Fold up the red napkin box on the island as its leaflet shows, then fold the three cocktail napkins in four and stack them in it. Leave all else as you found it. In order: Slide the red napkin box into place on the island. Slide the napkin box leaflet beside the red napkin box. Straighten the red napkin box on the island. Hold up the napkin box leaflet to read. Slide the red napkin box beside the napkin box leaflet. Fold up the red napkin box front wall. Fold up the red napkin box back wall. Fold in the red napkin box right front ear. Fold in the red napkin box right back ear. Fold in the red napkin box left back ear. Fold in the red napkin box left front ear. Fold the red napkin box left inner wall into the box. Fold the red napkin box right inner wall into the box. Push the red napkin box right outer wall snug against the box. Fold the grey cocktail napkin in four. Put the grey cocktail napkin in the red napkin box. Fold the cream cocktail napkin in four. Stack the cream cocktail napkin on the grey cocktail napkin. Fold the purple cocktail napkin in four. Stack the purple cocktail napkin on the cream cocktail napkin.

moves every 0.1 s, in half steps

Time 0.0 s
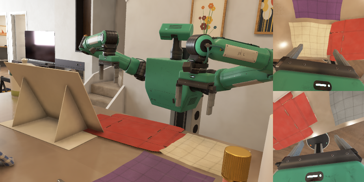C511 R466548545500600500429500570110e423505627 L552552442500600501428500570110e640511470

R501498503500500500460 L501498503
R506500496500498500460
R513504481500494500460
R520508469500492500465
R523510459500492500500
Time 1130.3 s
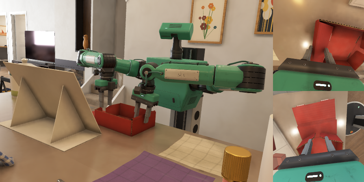C511 R467575522500600500559501581045e424523605 L509580489490599508420487559043e604523459

L501508503497500497500
L501504503
hold
hold
hold
L502504501499500497500e496492501
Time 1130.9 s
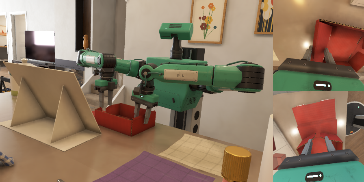C511 R466575522500600500559500581045e424523605 L509581489490599507420488559043e603523459

L504506501497502497497e491494501
L504506501497502497500
L504508499498500495495
L504508499496500494500
L504508499496500494495
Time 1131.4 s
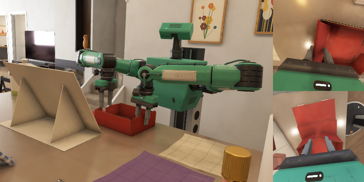C511 R467575522500600500559500581045e424523605 L510583488494600504420493559036e602521459

L504508499
L504506499497500497494
L505504498497500497495
L505504498497500497493
L508506496497500497500
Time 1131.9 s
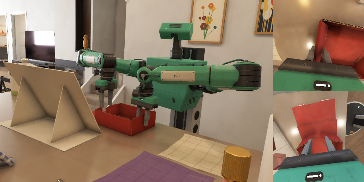C511 R467575523500600499559501581046e424523605 L511584487497600502420497559025e601521459

L508504496497500497491
L508504496
L508502496499500497500
L505502498499500497490
hold
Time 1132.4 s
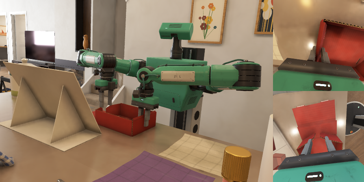C511 R467575523500600500559500581046e424523605 L512585487499600500420499559018e601521459

hold
L502502501
hold
hold
hold
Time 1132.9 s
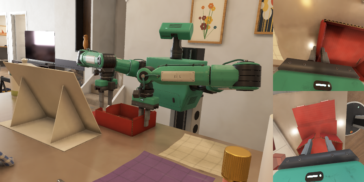C511 R467575523500600500559500581046e424523605 L512585487500600500420500559017e601521459

hold
hold
hold
L502500501500500500490
hold
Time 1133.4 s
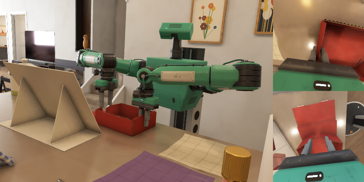C511 R467575523500600500559500581046e424523605 L512585486500600500419500559014e601521459

L502498501500500500493
L502498501500500500493
L502498501500500500494
hold
hold
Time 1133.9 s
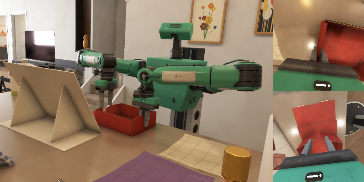C511 R467575523500600500559500581046e424523605 L513585486500600500419500559011e601521459

hold
hold
hold
hold
L501498504
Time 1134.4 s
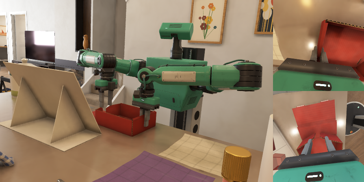C511 R467575523500600500559500581046e424523605 L513585486500600500419500559010e601521459

hold
L501498504500500500495
hold
hold
hold
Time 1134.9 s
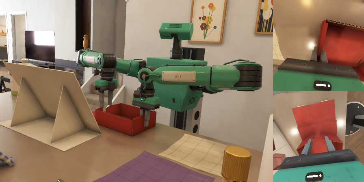C511 R467575523500600500559500581045e424523605 L513585486500600500419500559009e601521459

hold
hold
hold
hold
hold
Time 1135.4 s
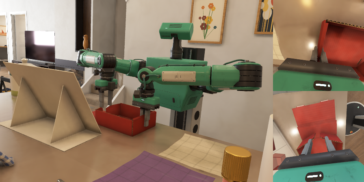C511 R467575523500600500559500581045e424523605 L513585486500600500419500559009e601521459

L499504504
L499510504
L499514504
L499518504
hold
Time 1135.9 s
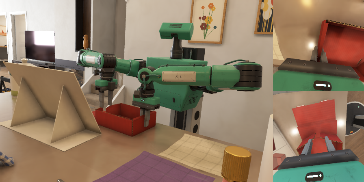C511 R467575523500600500559501581045e424523605 L513585486500600500419500559009e601522459

L499520502
hold
hold
hold
hold
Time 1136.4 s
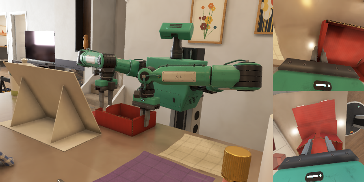C511 R467575523500600499559501581045e424524605 L513585486500600500419500559009e601522459

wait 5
L499522504
hold
L499524504
L499526504
L499528504
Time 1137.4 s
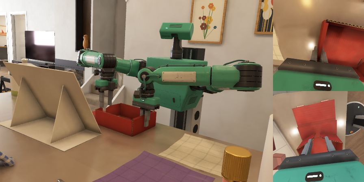C511 R467575523500600499559501581045e424524605 L513585486500600499419500559009e601522459

L499528504
L499528504
L499528504
L499528504
L499528504
